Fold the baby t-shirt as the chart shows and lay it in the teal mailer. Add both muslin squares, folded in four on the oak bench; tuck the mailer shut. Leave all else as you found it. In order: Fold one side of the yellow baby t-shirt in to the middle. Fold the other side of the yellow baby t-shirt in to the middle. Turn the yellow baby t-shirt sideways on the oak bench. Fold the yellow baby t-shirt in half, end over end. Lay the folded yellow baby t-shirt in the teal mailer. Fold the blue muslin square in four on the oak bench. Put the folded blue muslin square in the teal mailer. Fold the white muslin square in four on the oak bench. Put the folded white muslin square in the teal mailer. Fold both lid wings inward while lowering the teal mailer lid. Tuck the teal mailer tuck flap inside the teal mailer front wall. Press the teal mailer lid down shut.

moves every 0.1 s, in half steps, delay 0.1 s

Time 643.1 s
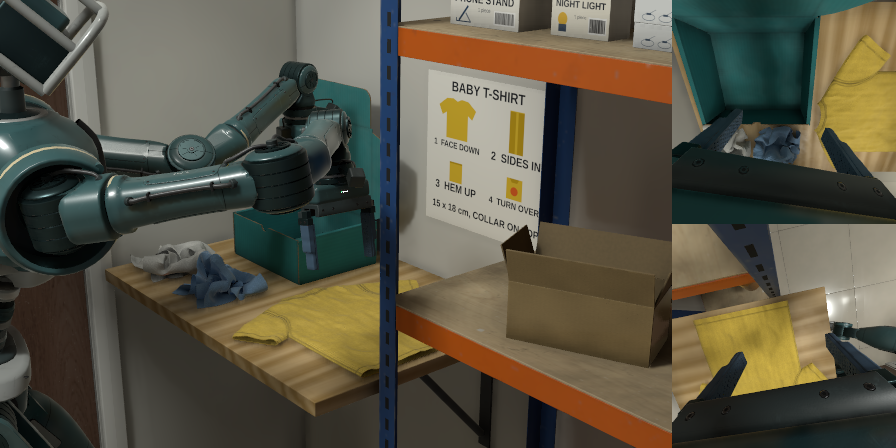C518 R499640640508598481420495440110e476586578 L482636743500600500538500408110e433611694

hold
L502498502
L501494506503500496500
L502486513505500493500
L503480517508500491500e500506510
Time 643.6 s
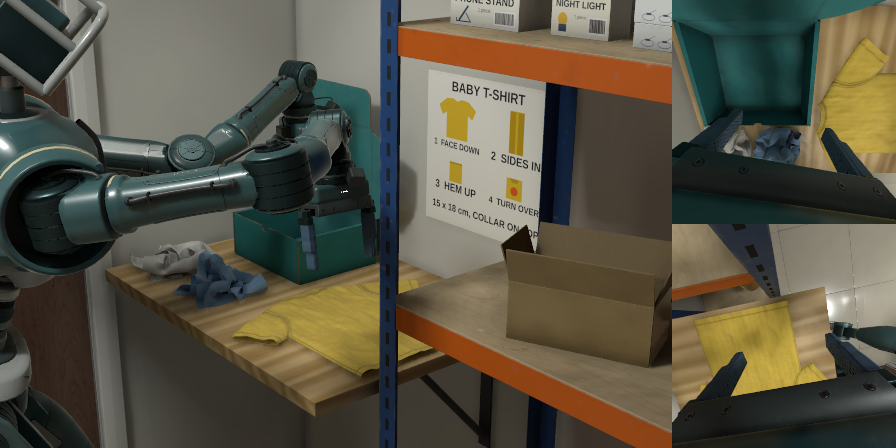C518 R499640640508598481420495440110e477586578 L483634745504600503538501408110e433611694

L506472522510502490500e497510516
L505468525511502488500e497508516
L507458528513504484500e497506514
L509450528518506481500e497508514
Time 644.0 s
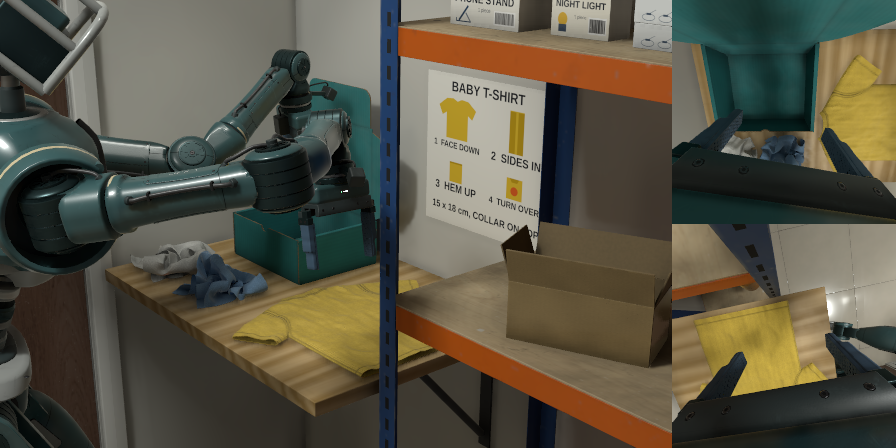C518 R499640640508598481420495440110e477586578 L484627749513599511537505407110e433612698

L511444527522508480500e497512518
L512438523524510480500e494514521
L515432515527514479500e493514523
L517426507531518477500e493514523
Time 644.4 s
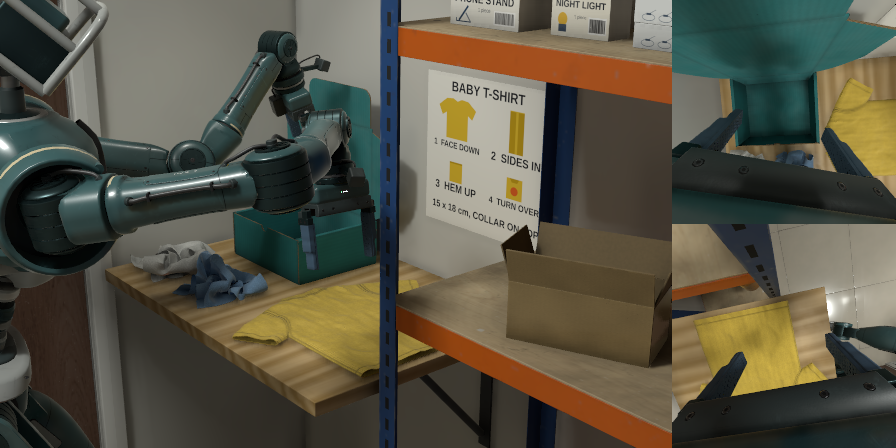C518 R499640641508598481420495440110e477585578 L487613754529592527531517406110e432615702

L518424493532524480500e491518525
L520426479534528480500e491518527
L523430464538532483500e489522526
L525438446541538488500e489520526
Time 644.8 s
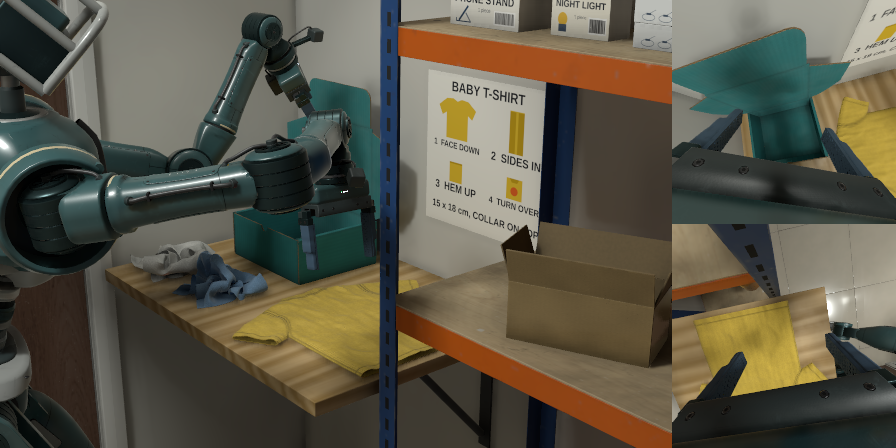C518 R499640640508598481420495440110e477586578 L491597750549577541515539409110e430619708

L525450425540542492500e486520528
L524466407540546493500e484524528
L523484392541550498500e484522528
L522502378538554501500e484518530
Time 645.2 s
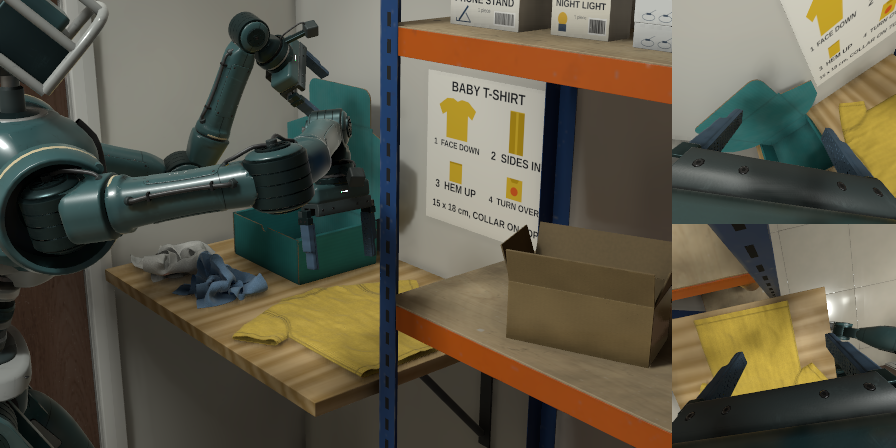C518 R499640640508598481420495440110e477586578 L496589730567561543488566425110e427623714

L516520365532556504500e483512533
L507538357523554507500e485504536
L495556356512552511500e484498540
L483570366501548516500e486488538
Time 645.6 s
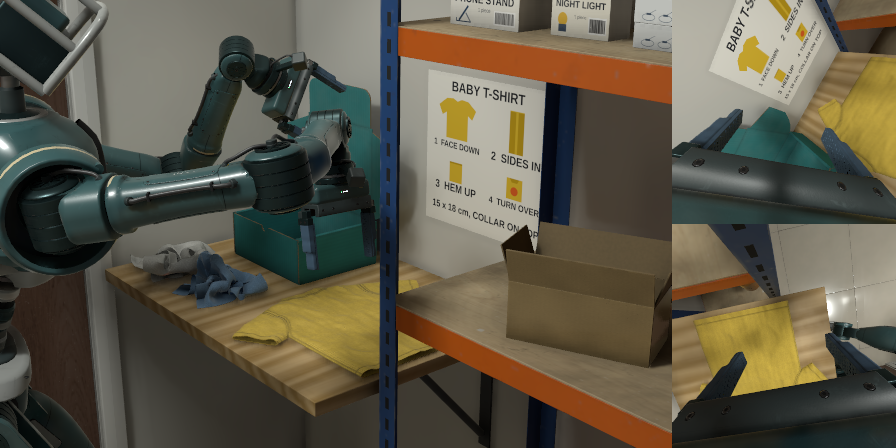C518 R499640640508598481420495440110e477586578 L498598699578558524459577450110e424625721

L472578382492538521500e488480539
L460584403487528526500e489476537
L450588421484520531500e489472535
L443586438481514535500e487474534
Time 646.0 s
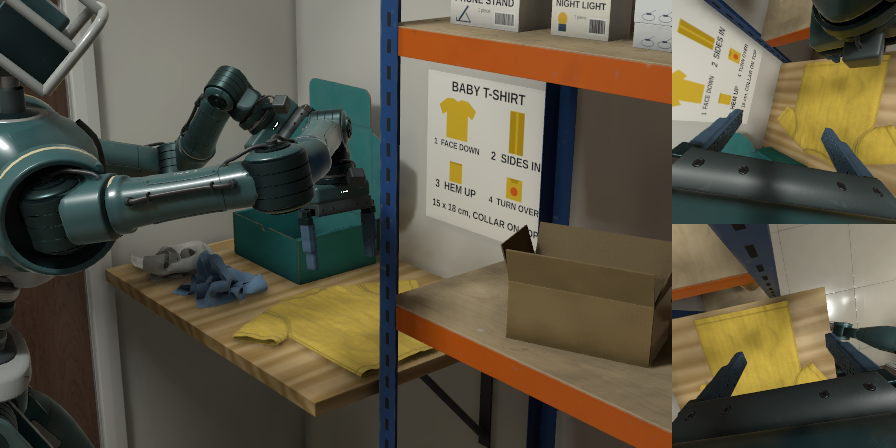C518 R499640640508598481420495440110e477585578 L489617677568573503435563458110e421620729

L436582453483506537500e488474532
L433578467484500540500e488474530
L431572478484496540500e489474524
L431564487486492538500e487478526
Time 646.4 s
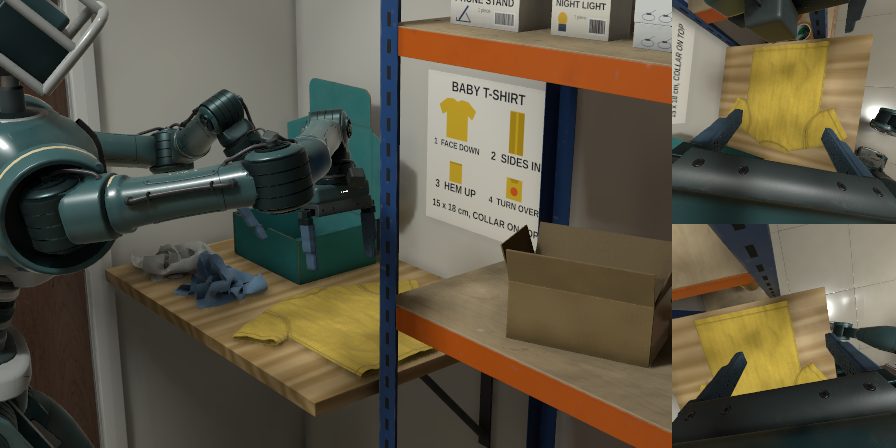C518 R499640640508598481420495440110e477586578 L474635669545589493420536453110e418615736

L434556493489490537500e488482522
L438548496492488533500e491482517
L443542499494488529500e491484515
L451532503495490527500e491488513
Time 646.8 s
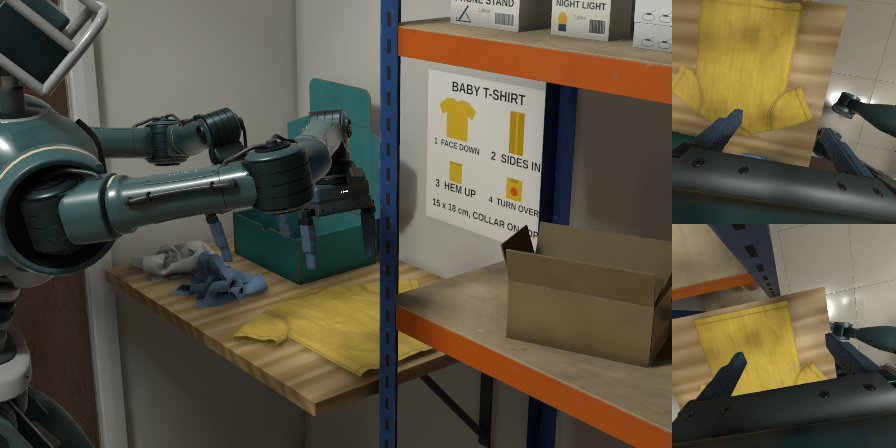C518 R499640640508598481420495440110e477586578 L459647669520598490418511443110e416611740

L459524502496492522500e491490513
L469518502499492516500e497492506
L479512502500494512500e497496506
L489506502e497498504
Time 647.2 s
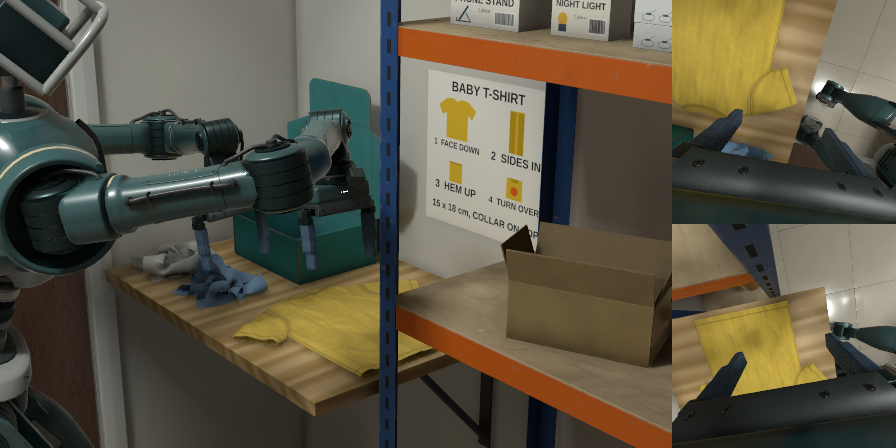C518 R499640640508598481420495440110e477586578 L453650669510599489421501439110e415609742

Le500496500
L500500500500500502500
L500500500
hold
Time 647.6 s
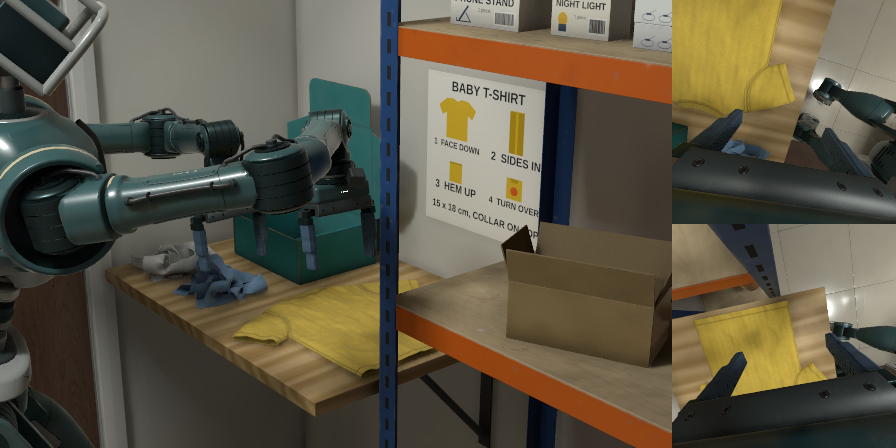C518 R499640640508598481420495440110e477586578 L452650669508599489421500439110e415609742

hold
R500502498500500500460 L500502500500500498460
R503512494500500500460 L502510498500500500460
R507524487500500498460 L503518496500500500460
R510536480500500498460 L505528493502500500460
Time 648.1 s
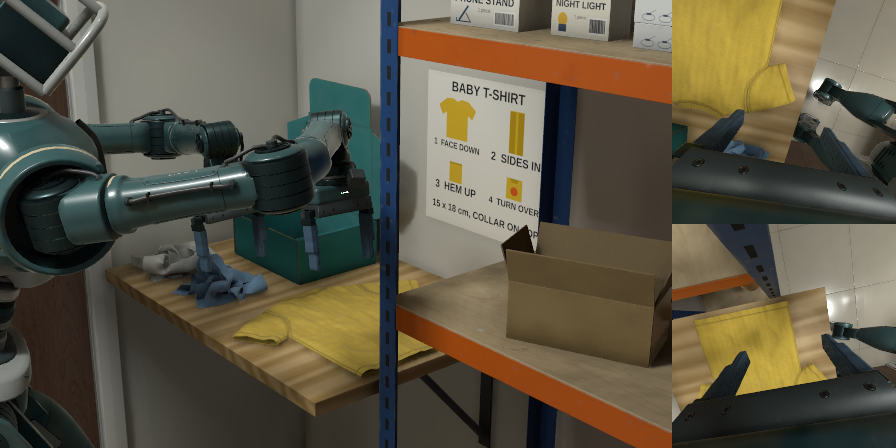C518 R500642640509598481420495440091e477587576 L453652669508599489421500439097e415610741

R513544476500500498460 L506534491502500500460
R513548476501498496460 L508538491502500500460
R512548478501498496461 L507538493502500502460
R512550478 L505538493502500502465
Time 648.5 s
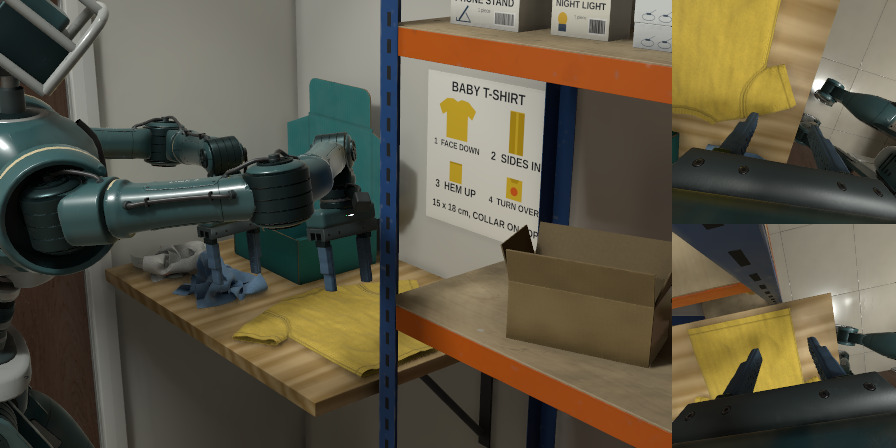C518 R502651635511598482421498439055e477591572 L454659667508599490421500439061e416614739

R514550480500500498500 L506538491
R514550482501500496500 L506538491502500500500
R511550484501500496500 L507538493
R511550484 L505538493
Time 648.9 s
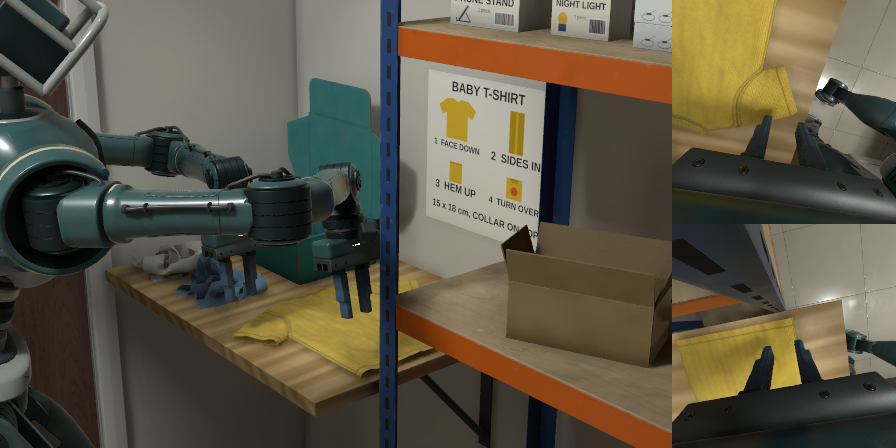C518 R505662630513597482421499439030e476596569 L455667666507599492421500439030e417618737

R511552486 L505538493502500500500
R511552488 L506536491
R511550488 L507536493
R508542489 L505530493500500500500
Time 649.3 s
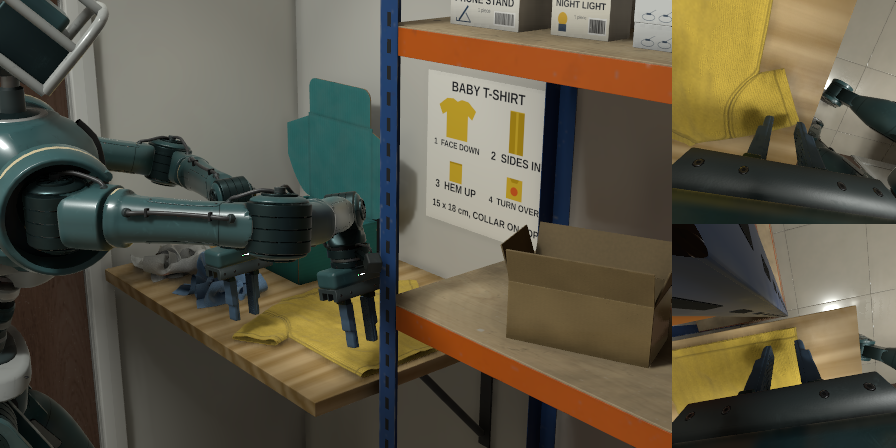C518 R508675627513597482421500439030e476602568 L457677664506600492421500439030e417622734

R505532493 L503524494502500502500
R503518496
L502504500
hold
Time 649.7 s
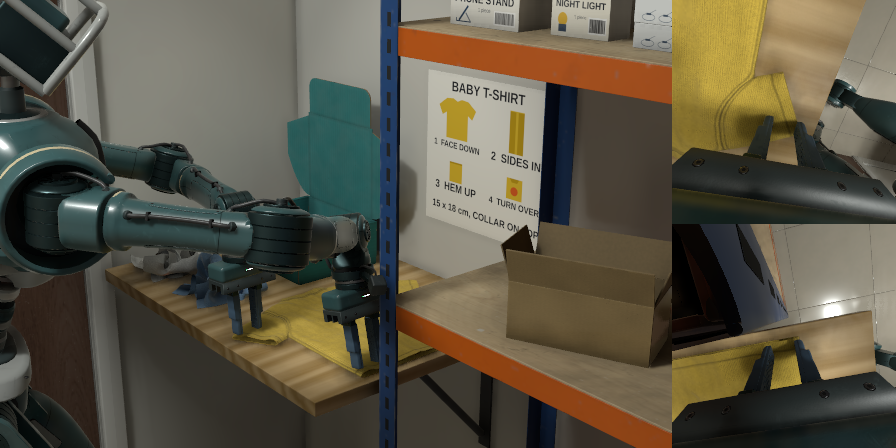C518 R509680626514597482421500439030e476604568 L457680663505600493421500439030e418623733

hold
hold
R502502500 L500502500
R504504501 L502504500
R502506500 L502506500
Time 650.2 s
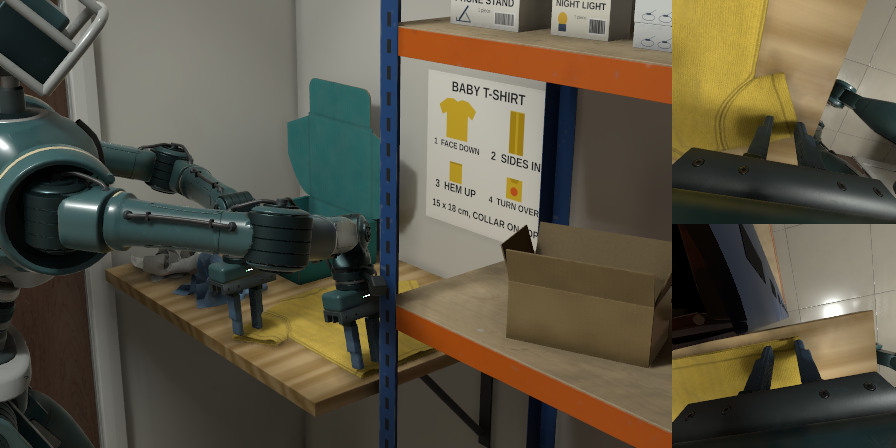C518 R509680626514597482421500439030e476604568 L458680663505600493421500439030e418624732

R500506500 L500506500
R500506498 L500506500
R500506498 L500506500
R502506498 L500506500
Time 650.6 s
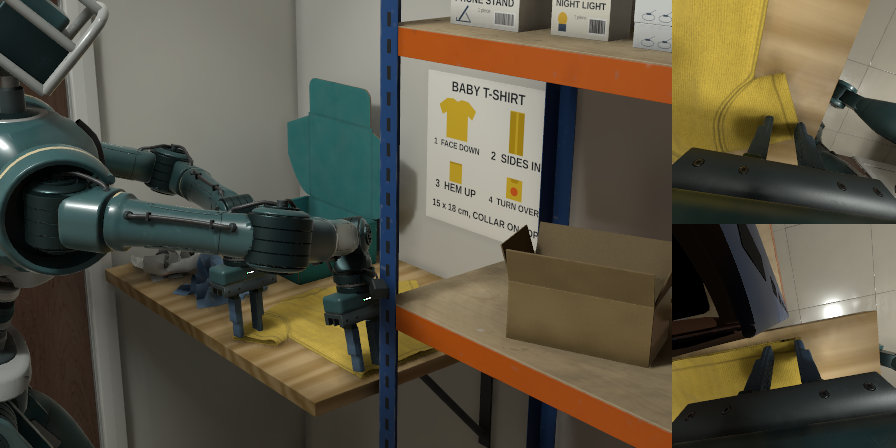C518 R509681626514597482421500439030e476605569 L458682663505600493421500439030e418624732

R502506500 L500506500
R500506500 L500506500
L500506500
L500506500
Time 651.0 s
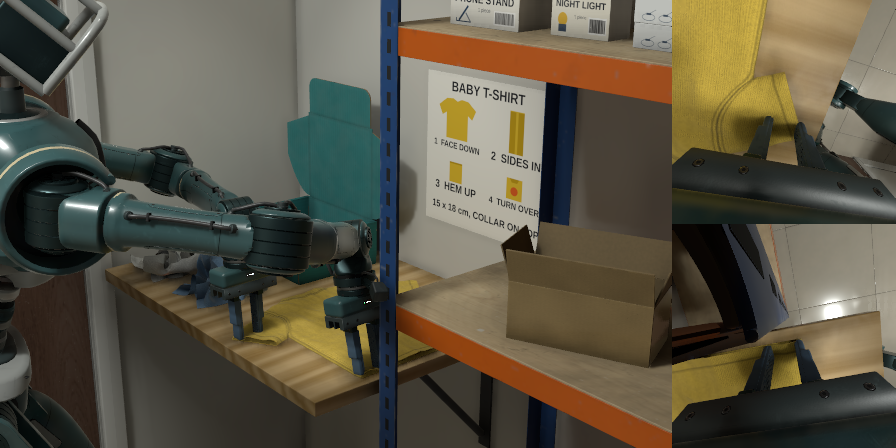C518 R509682626514597482421500439030e476605569 L458682663506600493421500439030e417625732

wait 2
R500504500500500500493 L500506500500500500493
hold
R500504498 L500506500500500500493
R502506498500500500493 L500506500500500500493
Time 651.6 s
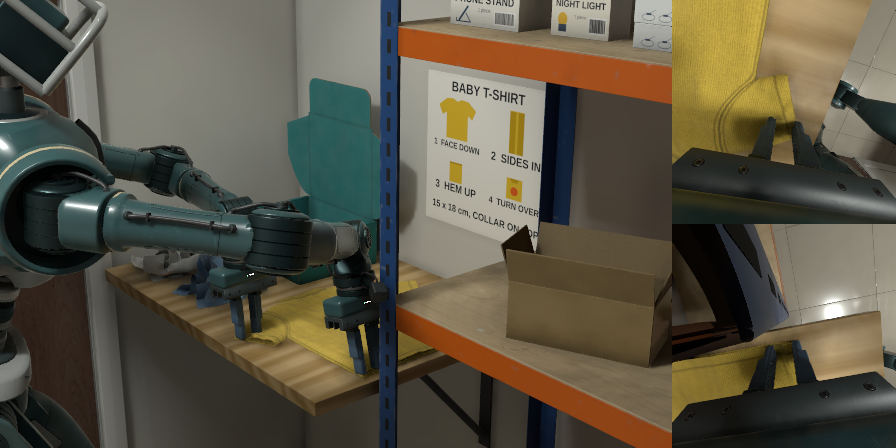C518 R509682626514597482421500439023e476605569 L458682663506600493421500439023e417625732

hold
R500506498500500502493 L500506500500500500493
hold
R500506498500500500497 L500506502500500500497
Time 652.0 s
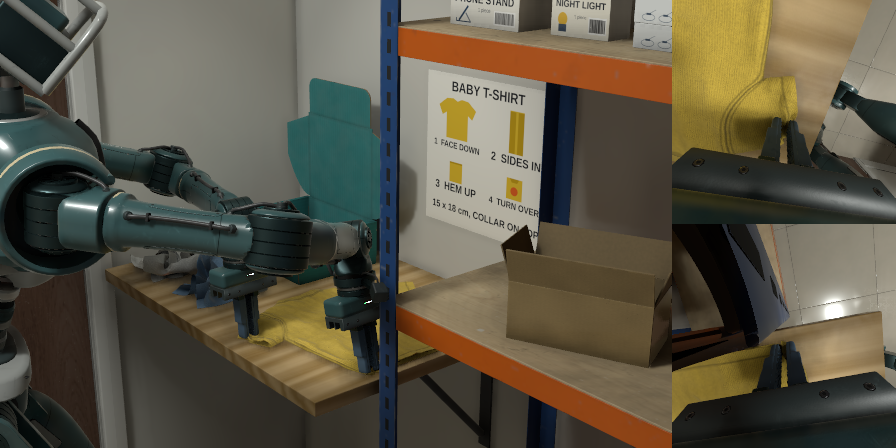C518 R510682626514598483421500439009e476605569 L458682663506600493421501439010e417625732

hold
R500508498498500500497 L500508500500500502497
hold
R498508498500500502500 L498506502
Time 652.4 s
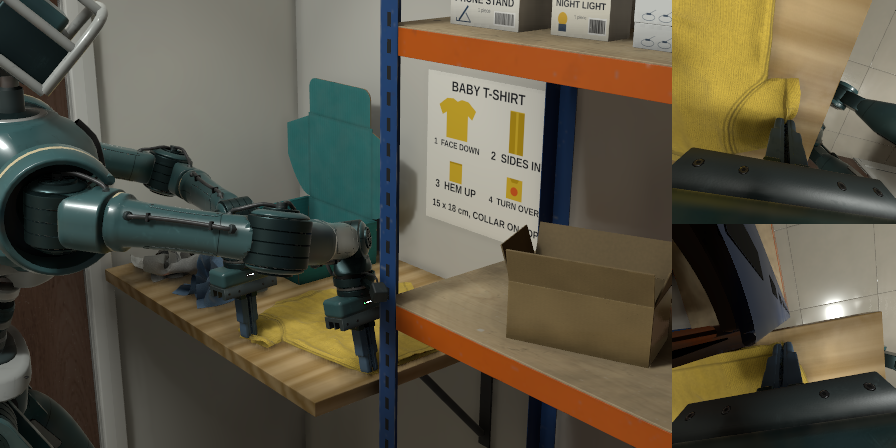C518 R510682626515597482421501439002e476605569 L458682663506600493421500439003e417625732

R498506498
hold
hold
R500508498 L500508500
hold
R500506498 L500506502
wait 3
R500508498
hold
L500508500
hold
hold
R500502500498500502500 L502496502
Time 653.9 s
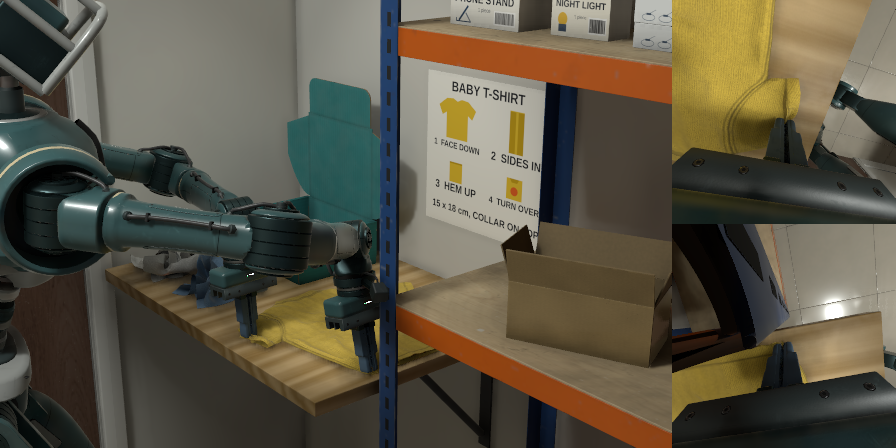C518 R509682626514598483421501439002e476605568 L458682663506600493421500439003e417625732

R502498500496502501500 L503482505498500500500
R504496501496502501500 L507474507
R502492502496500501500 L511472508496500501500
R504490503496500501500 L514472511496500501500
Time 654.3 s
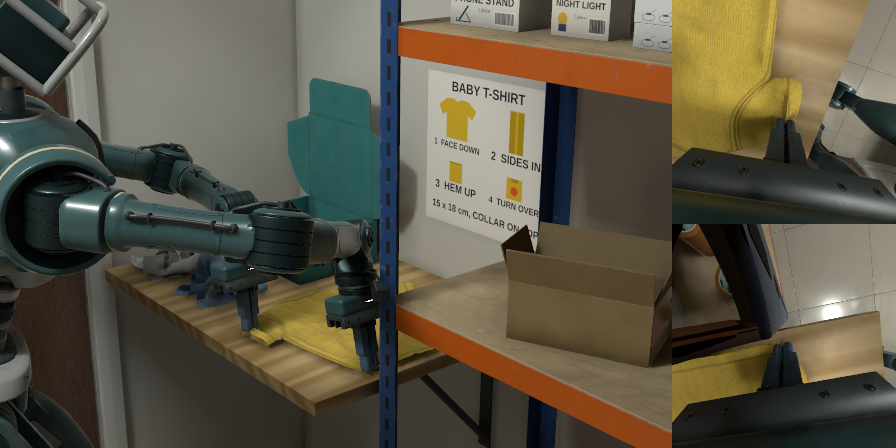C518 R510681626513597480420498439002e477605570 L459678664506599491421499439003e417623734

R506490503496502501500 L518472514496500499500
R507490505495502503500 L521474516496500499500
R507492507495502503500 L525474519496500499500
R509492508496502501500 L528476524496502501500
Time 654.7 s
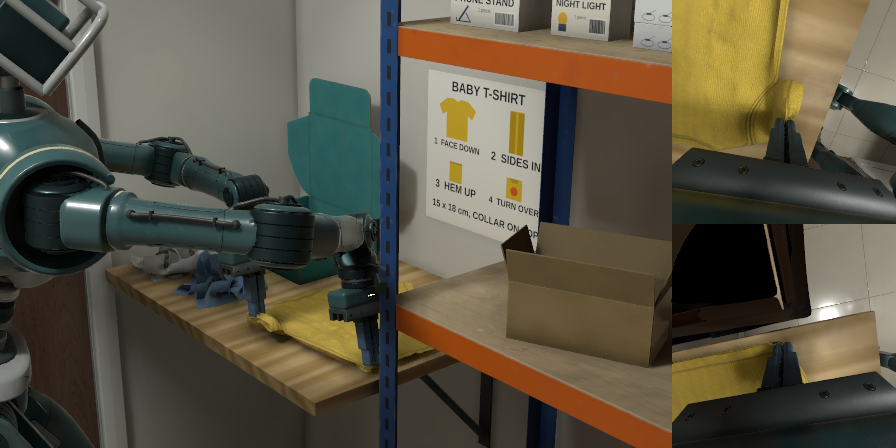C518 R511679627511597477420495440002e477604574 L463672667506599488421497439003e417620736

R511492508494500501500 L533478527496502501500
R513492509493500503500 L537482530494500499500
R513494509493502503500 L541484532494500499500
R514494511493502503500 L543488533494500499500
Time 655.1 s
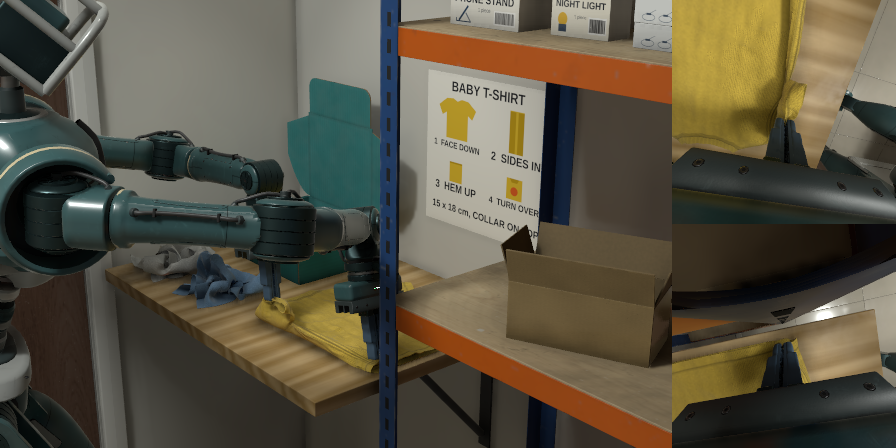C518 R513678629509596472419491441002e478604579 L470668673506599484420495440003e416618737

R514496511493502503500 L545492533496500499500
R514498511493502503500 L546496535496500499500
R514500511496502501500 L544500535494500499500
R512500511494502501500 L542506535494500499500
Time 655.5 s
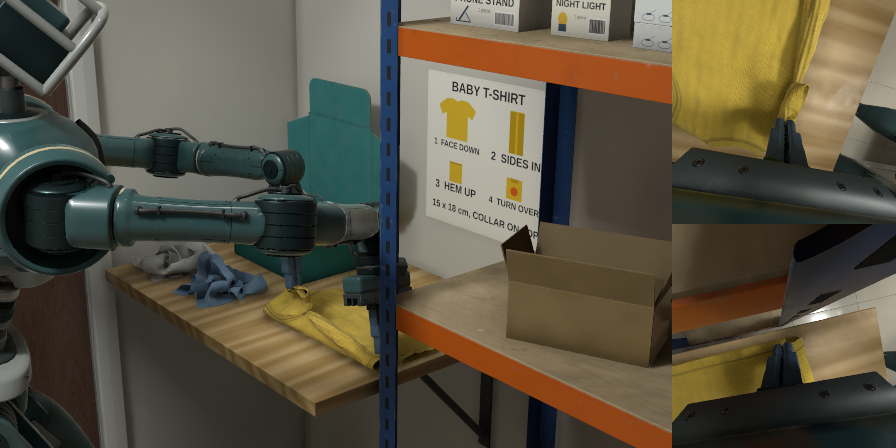C518 R517677631507594468419487443002e478604586 L480666680506598481420493440003e417617736

R513502509493502503500 L540510534494502499500
R513504509493502503500 L537514532496502499500e508494491
R511504508 L533516527496500499500
R509504508496500501500 L532518523496500499500
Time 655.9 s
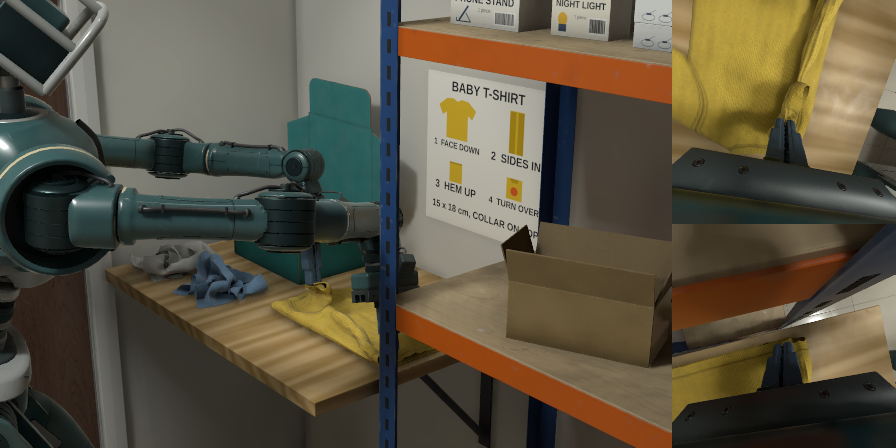C518 R519677633505593464418483445002e478605592 L489669688506597477420491441003e419617734

R507506505493500503500 L526522521496500501500
R507508505493502503500 L523524519496500499500
R505508505496502501500 L517524516496500499500
R504508503496502501500 L514526511496500499500
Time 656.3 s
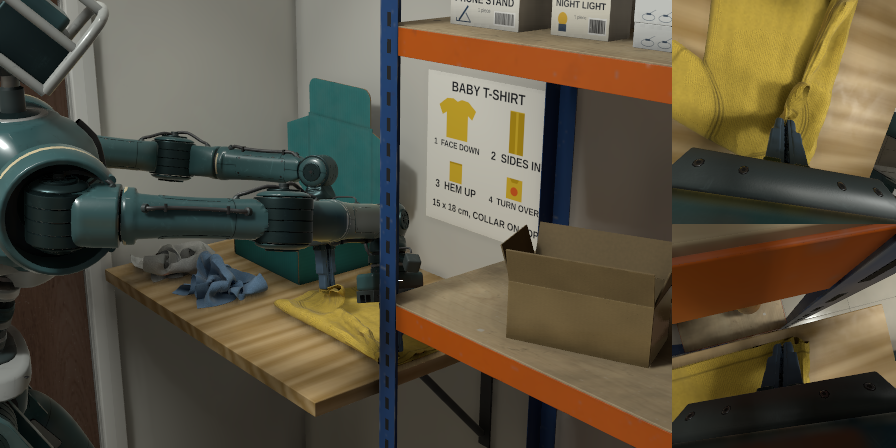C518 R521679635503592460418480447002e477607598 L495673692506596473420488442003e421619731

R504508503 L511526508
R504508503498500502500 L507528505498500500500
R502508502496500501500 L505526505498500500500
L504516503
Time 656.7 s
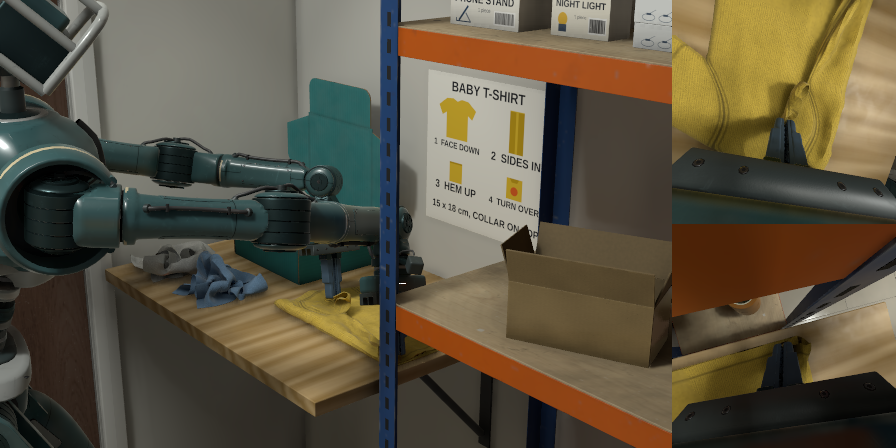C518 R522681635502590457418477448002e476609602 L497680694506595471419487442003e421621728

hold
R500500498
hold
hold
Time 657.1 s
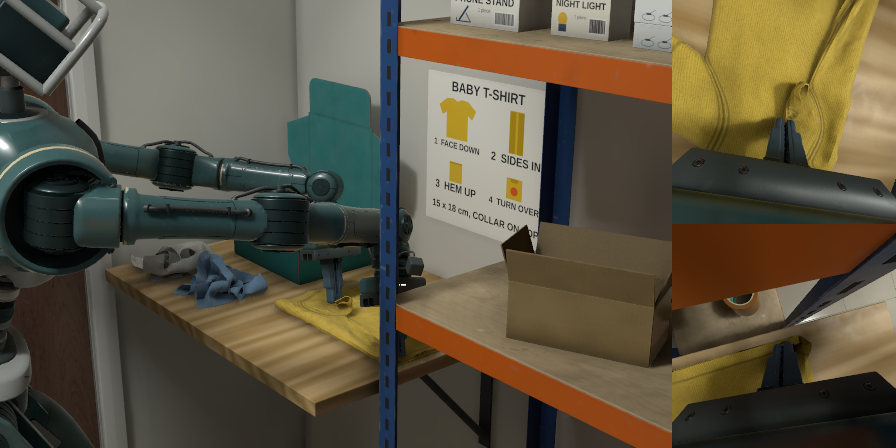C518 R522681635502590457418477448002e475609602 L497680694506595471419487442003e421622728

hold
R502500502502500498533 L502500502498500502532
R506498503 L505500505
R509498506505498497500 L507498505500500500500
R509496508505496493500 L509496506
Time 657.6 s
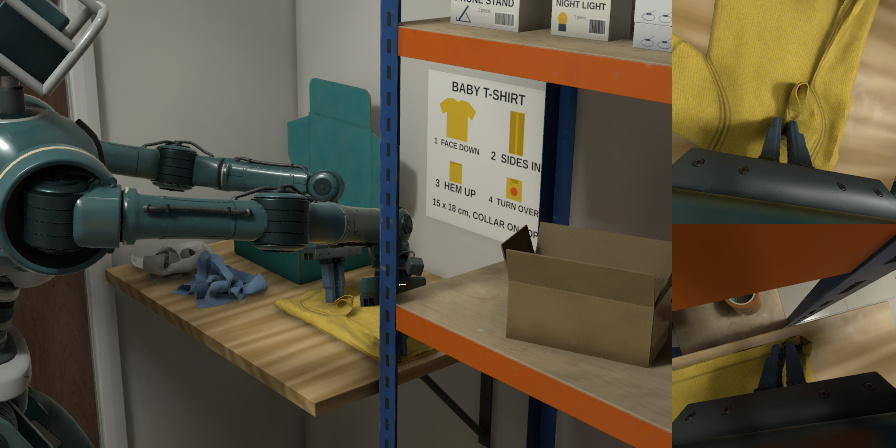C518 R522680636503591458418478447016e476609602 L498680694505595470420486442019e422621727

R509496508505496493500 L509496506
R511496506505498493500 L509496506
R509498506505498495500 L509498506
R505498505505498497500 L507498505
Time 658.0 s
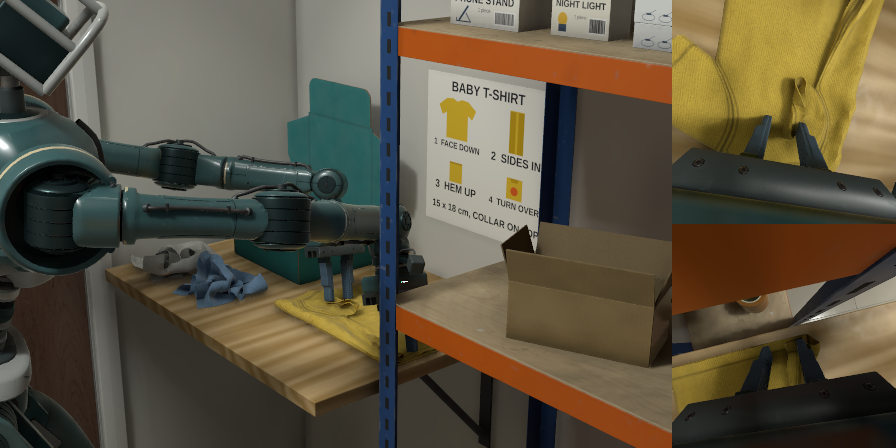C518 R525680637509592462418485445035e476608600 L500679696505595470419487442035e423620725

hold
R502500500
hold
hold
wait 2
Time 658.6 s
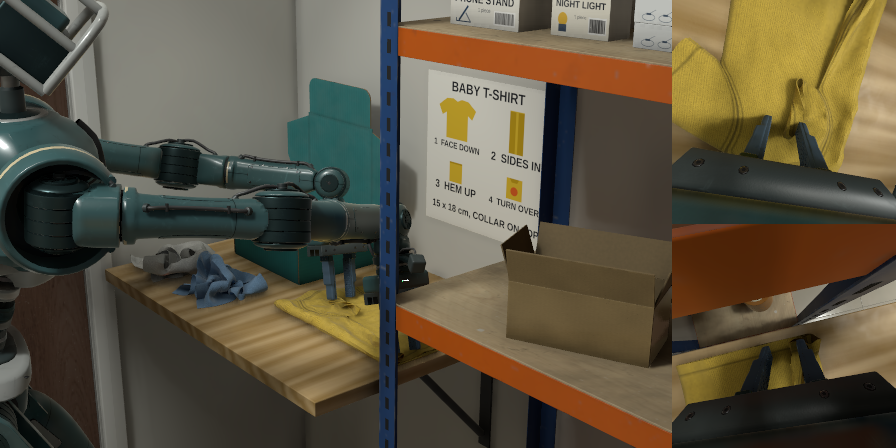C518 R525680638510593464418487444035e476608600 L501679696506595470420487442035e423620725

R502502502503498496500 L504502503503500496500
R505502505505496493500 L505504505503498494500
R509500506505496493500 L507504507505498493500
R511500508505496493500 L509504508505498493500
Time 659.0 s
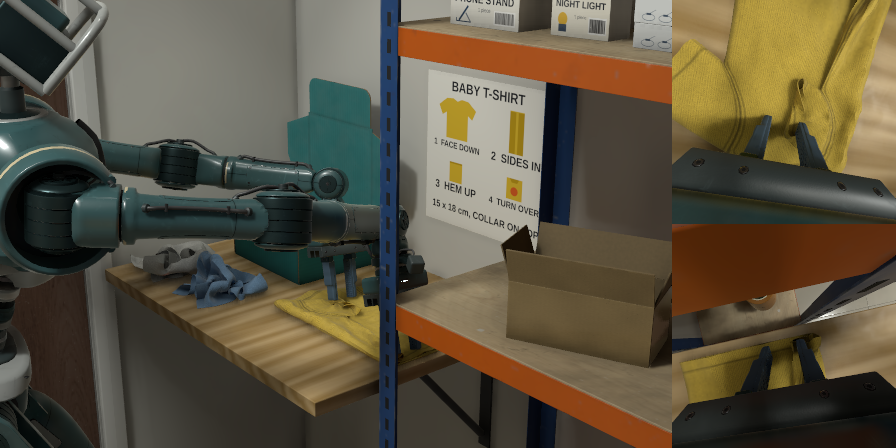C518 R526680639514593467419492442035e477607598 L501680697509596473420491441035e423620726

R511502508505496493500 L511502508505498493500
R513502509507496493500 L513502509505498493500
R516498511507498493500 L516498511505498493500
R519496516505498493500 L518498514505496493500
